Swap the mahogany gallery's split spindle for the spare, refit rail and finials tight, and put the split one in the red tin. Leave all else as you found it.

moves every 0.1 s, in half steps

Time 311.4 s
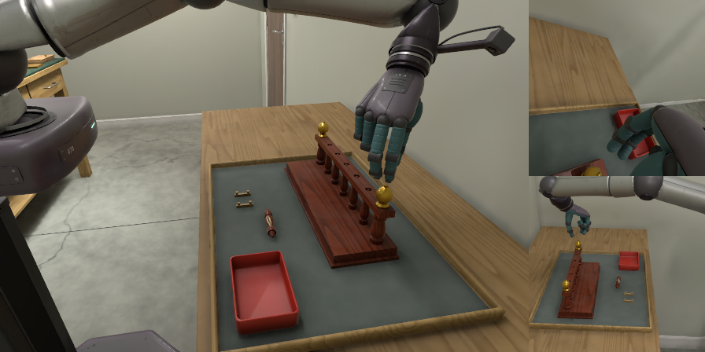C529 R549556357500600500440500420036t514521624i523573626m506572625r490540566l478539560e477491399

Rt501481502i496522501m499476477
Rt501473499i495527498m500475462
Rt501476497i495522496m498485463
Rt500485497m500494477
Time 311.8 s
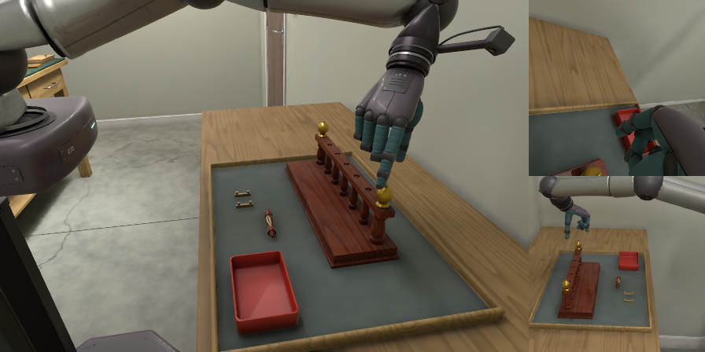C529 R549556357500600500440500420064t515494625i519601625m505545587r490540566l478539560e477491399

Ri497504498m501497491
Rm501499494
Ri498500500
Rm500501497
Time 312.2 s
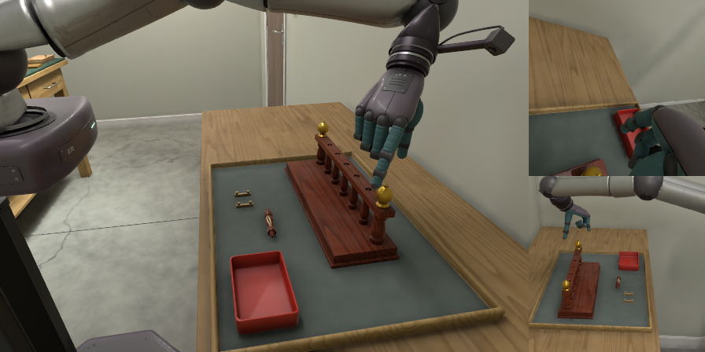C529 R549556357500600500440500420072t515488623i516606623m506543576r490540566l478539560e477491399

Rt500501500i499498501
R492500500503492500500t500512502i500488502
R484504502506480500500t500515501
R470510505511462500500t500514500i500487500
